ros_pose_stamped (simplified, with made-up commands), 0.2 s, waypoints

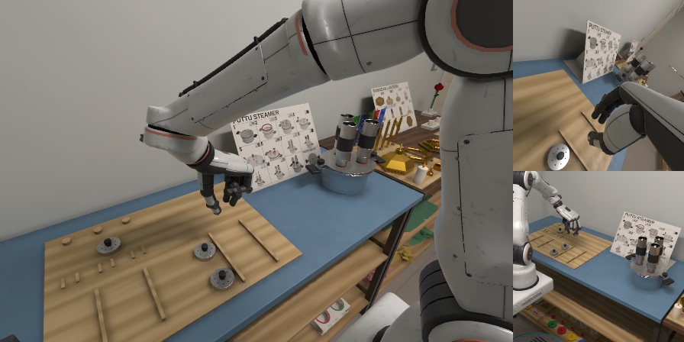R 561 97 158, 0 -2 -100, 34 -94 2, 28, tips 21 41 176, 33 92 178, 9 91 178, -14 58 94, -30 55 84. Base. Camera 79 341 571, 70 -51 -50, -58 -82 2
pose: {position: {x: 0.5613, y: 0.0975, z: 0.1579}, orientation: {x: 0.985, y: 0.174, z: -0.002, w: 0.009}}
gripper: {position: 0.0285}
thumb: {thumb_x: 0.0213, thumb_y: 0.0415, thumb_z: 0.1765}
index: {index_x: 0.0334, index_y: 0.0916, index_z: 0.1776}
middle: {middle_x: 0.0092, middle_y: 0.0909, middle_z: 0.1776}
ring: {ring_x: -0.0137, ring_y: 0.0576, ring_z: 0.0937}
little: {little_x: -0.0304, little_y: 0.0551, little_z: 0.0844}
base: {forward: 0.0000, left: 0.0000, turn_left: 0.000}

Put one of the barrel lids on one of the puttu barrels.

pose: {position: {x: 0.5608, y: 0.1409, z: 0.1361}, orientation: {x: 0.985, y: 0.174, z: 0.000, w: 0.000}}
gripper: {position: 0.0289}
thumb: {thumb_x: 0.0213, thumb_y: 0.0416, thumb_z: 0.1765}
index: {index_x: 0.0334, index_y: 0.0915, index_z: 0.1776}
middle: {middle_x: 0.0092, middle_y: 0.0910, middle_z: 0.1776}
ring: {ring_x: -0.0138, ring_y: 0.0576, ring_z: 0.0939}
little: {little_x: -0.0302, little_y: 0.0555, little_z: 0.0843}
